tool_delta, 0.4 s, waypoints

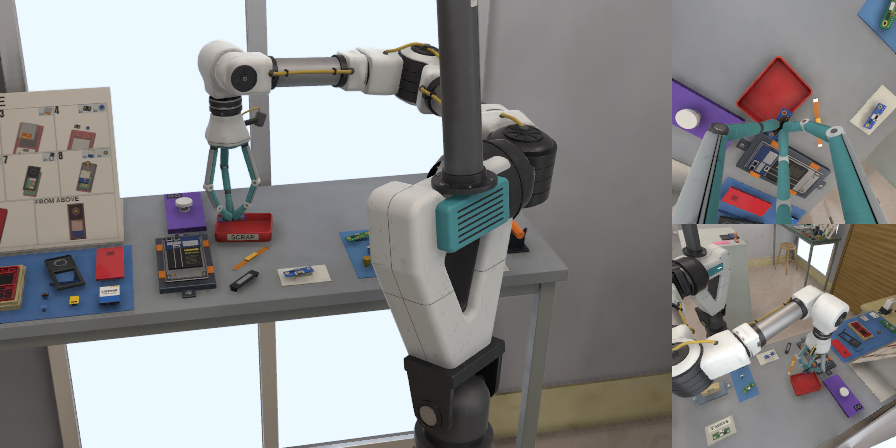R -194 839 1643, 1 100 -5, 27 -6 -96, 5, tips 0 -15 198, 5 2 199, -5 2 199. Base. Camera 901, 0 46 89, 100 0 0

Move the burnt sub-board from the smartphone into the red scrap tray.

R523471510501501498499t500508498i488494495m513493494 B500500500
